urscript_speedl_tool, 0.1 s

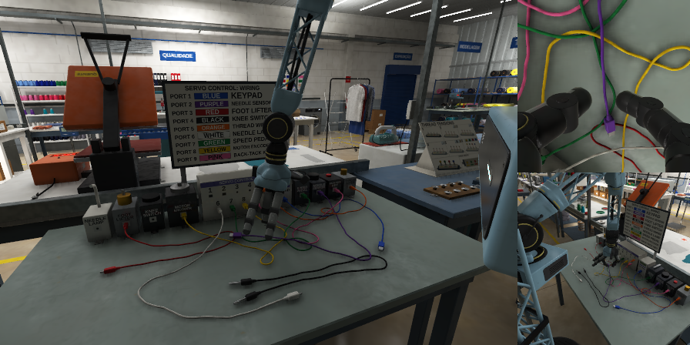R 28 359 699, -10 99 4, -29 1 -96, 24, tips 0 -24 176, 30 124 157, 0 22 178, -30 124 157. Camera 451, 0 30 95, 100 1 0

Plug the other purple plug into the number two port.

speedl(in_tool([-0.224, -0.003, 0.030, -0.15, -0.09, -0.99]), a=5)
rq_move(216)
set_thumb([0.000, 0.000, 0.000])
set_index([0.000, 0.000, 0.000])
set_middle([0.000, 0.000, 0.000])
set_ring([0.000, 0.000, 0.000])
